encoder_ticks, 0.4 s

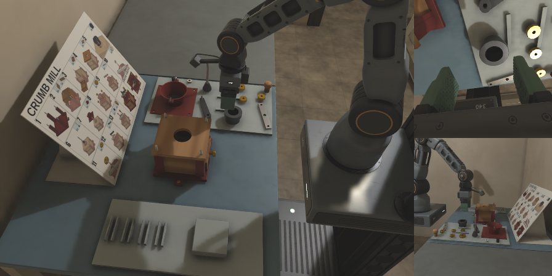R joints 16 11 123 0 45 -16, 412 -100 128, 1 0 -100, 0 -100 0, 74. Torso joints 520. Base. Camera 398 614 782, 7 -64 -77, -99 -12 2
2229,2177,3444,2052,2564,1861,74,520,0,0,2048

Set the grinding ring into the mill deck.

2266,2204,3486,2045,2497,1829,74,520,0,0,2048
